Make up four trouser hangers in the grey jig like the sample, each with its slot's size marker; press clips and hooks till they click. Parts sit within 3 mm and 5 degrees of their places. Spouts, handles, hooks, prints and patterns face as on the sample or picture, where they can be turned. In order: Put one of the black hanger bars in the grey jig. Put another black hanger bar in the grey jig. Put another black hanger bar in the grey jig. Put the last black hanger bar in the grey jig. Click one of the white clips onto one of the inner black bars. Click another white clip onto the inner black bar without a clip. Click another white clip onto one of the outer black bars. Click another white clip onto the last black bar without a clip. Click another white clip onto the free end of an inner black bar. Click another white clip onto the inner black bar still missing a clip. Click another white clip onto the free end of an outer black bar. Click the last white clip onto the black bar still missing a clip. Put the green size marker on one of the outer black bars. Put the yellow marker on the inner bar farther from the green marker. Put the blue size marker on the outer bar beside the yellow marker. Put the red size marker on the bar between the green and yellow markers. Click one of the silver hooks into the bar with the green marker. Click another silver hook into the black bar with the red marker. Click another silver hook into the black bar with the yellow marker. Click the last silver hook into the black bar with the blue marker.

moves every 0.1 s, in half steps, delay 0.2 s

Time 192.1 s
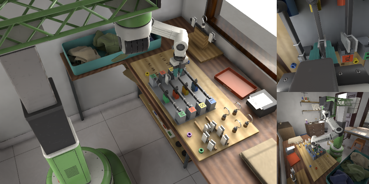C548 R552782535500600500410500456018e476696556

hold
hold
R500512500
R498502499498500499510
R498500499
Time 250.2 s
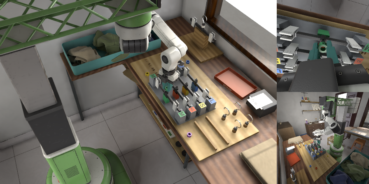C548 R533772499500600500425500566021e492679562

hold
R501508498
R502514496499498502500
R501518498
R500516500
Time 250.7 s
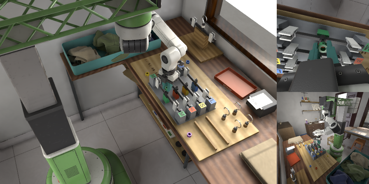C548 R533774499500600500425500566021e492681562

R500514500
R500514500e492516498
Re492512498
hold
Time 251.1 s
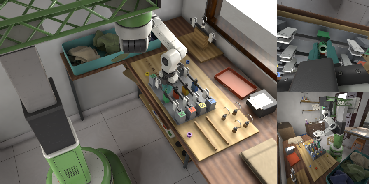C548 R533777499499600499425500566021e492683561

hold
hold
R500500500
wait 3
R500500500500500500510
hold
hold
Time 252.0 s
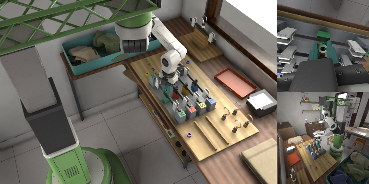C548 R533777499499600499425500566021e492684561

hold
R500496500
R497472501
R495444506500498500500e473472505
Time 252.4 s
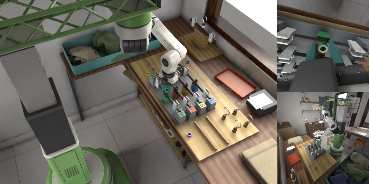C548 R533777499499600499425500566031e492684561

R483448536501486498500e406486497
R468474571501470498507e352496484
R457498595500462500500e350486474
R454512600500460500500
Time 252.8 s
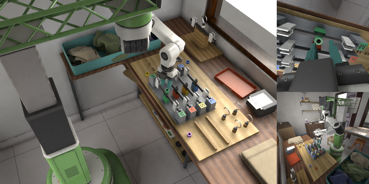C548 R530769506500600499418500557031e475680561

R453518602500460500500
R453520602500460500500
R454526600500460500500
R455534598502460501500
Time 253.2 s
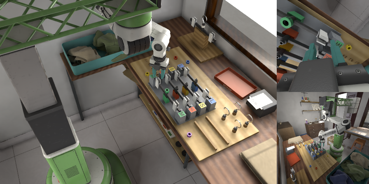C548 R520772527500600499405500532038e452674554

R457548595502462501500
R459558589501464498500
R466560575501470498500
R476552555502478501500
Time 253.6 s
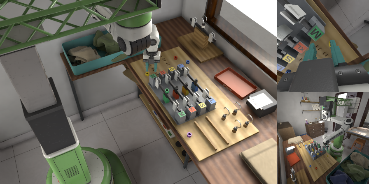C548 R511781547500600499400500505038e443676549

R487534531502488501500
hold
R499500502
hold
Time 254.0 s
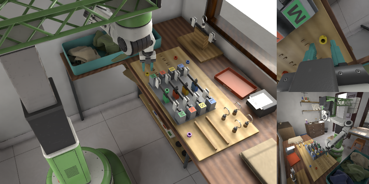C548 R508789555500600500400500494038e441681547

hold
R500522500500500500495
R500546500
R501552498
R500542500
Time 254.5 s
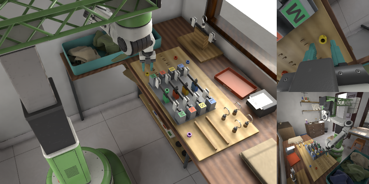C548 R508792555500600500400500494038e442685547

R500526500
hold
hold
R500498500500500500467
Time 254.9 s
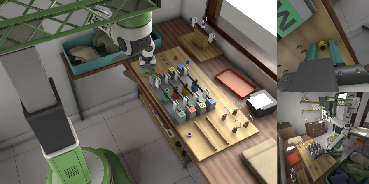C548 R508800555500600500400500494033e444689547

hold
hold
hold
R500494500
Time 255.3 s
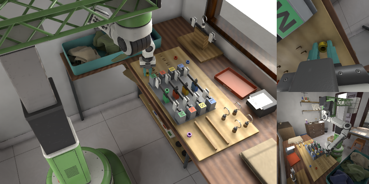C548 R508799555500600500400500494022e444689547

R507470495500502500500
R518444486500506500500
R532424475500512500500
R542416467500516500500
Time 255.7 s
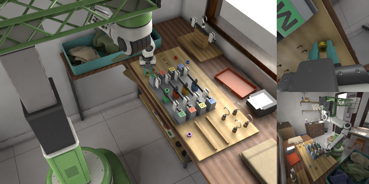C548 R509795554500600500400500495022e444685548

R554420457500520500500
R565432449500524500500
R574448443500526500500
R579460438499528502500
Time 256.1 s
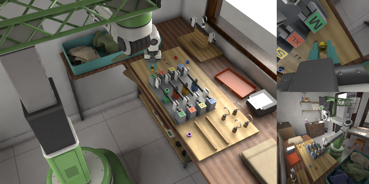C548 R518779547500600500400500507022e449676553

R582476435497530501500e575536523
R585490434498532499500e578550518
R585498434501532498500e594544517
R587500435500530500500e611526518
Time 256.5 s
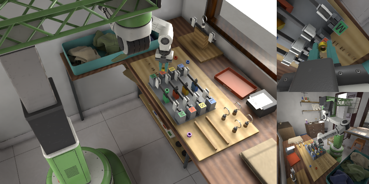C548 R535772534500600499404500528022e465681558

R587502435500530500500e616524512
R582504435500530500500
R571502445501526498500
R554502457500520500500
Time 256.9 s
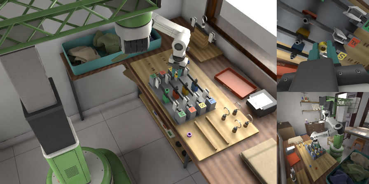C548 R553772520500600500413500549022e489687561

R531500477498512499500
hold
R500498500501500498500
hold
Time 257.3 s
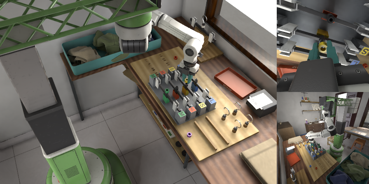C548 R563773513500600500419500559022e499688560

hold
hold
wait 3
R499500502
hold
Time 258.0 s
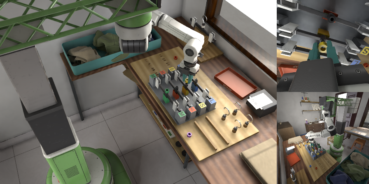C548 R563772513500600500419500559022e499688560

hold
hold
R499506497499500502500
R500514496497502501500
R501518498
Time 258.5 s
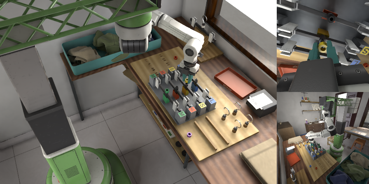C548 R562773513500600500419500559022e499689560

R500516500
R500514500
R500512500
R500508500
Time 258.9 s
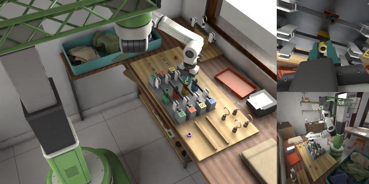C548 R562777513500600499420501560022e499691559

hold
hold
R500502500500500500510
hold
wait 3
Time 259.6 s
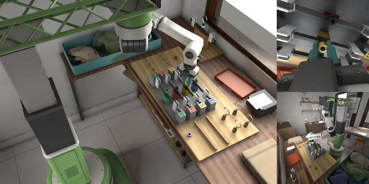C548 R563777513500600499420501560022e499691559

hold
R499482502
R500454504500498500500
R506446529500492500500
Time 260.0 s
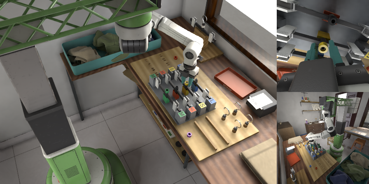C548 R563777513500600499420501560032e499691559

R513466566500480500500
R517490593500472500506
R519504603500470500500
R520508605500470500500
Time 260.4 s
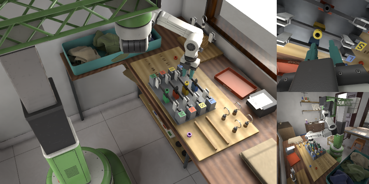C548 R565770525500600499413500549032e494686561

R519510604500468500500
R519516603502470501500e498504499
R520526601502470501500e508510497
R519536598503472499500e516520494
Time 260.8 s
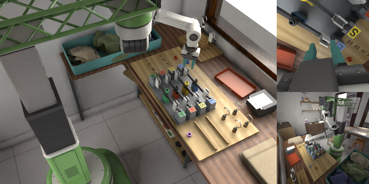C548 R569772547500600499404500529038e492687561

R517544595501472498500e520528492
R517548593501472498500
R517550593503472499500
R516546583503476499500
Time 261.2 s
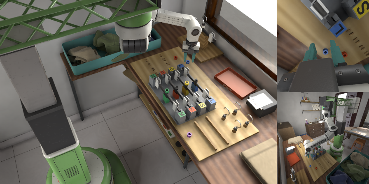C548 R572781567500600499400500509038e496692559

R512538568502480501500
R510524545500488500500
R506512520
R502502505503498499500
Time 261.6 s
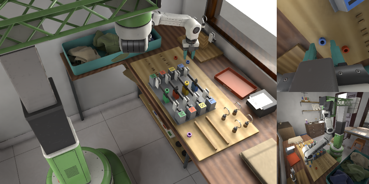C548 R575789581500600499400499494038e504698556

hold
hold
hold
hold
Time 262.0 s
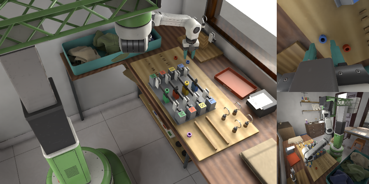C548 R575789582500600500400500493038e504698556

R501522498500500500495
R499544497
R500552496
R500542500
R500526500500500500467
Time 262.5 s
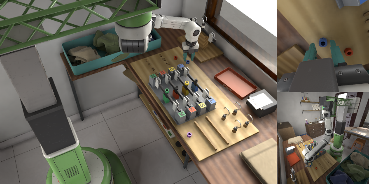C548 R575796582500600500400500493033e506702554

hold
hold
hold
hold
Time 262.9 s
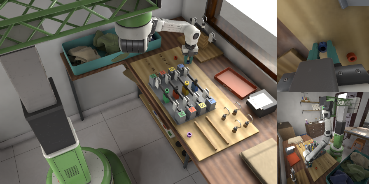C548 R575799582500600500400500493022e507704553

R499494497e497490505
R500470491500492500500e487476514
R500442478500482500500e473466520
R501432452500460500500e462462519
R501438429500442500500e465468517
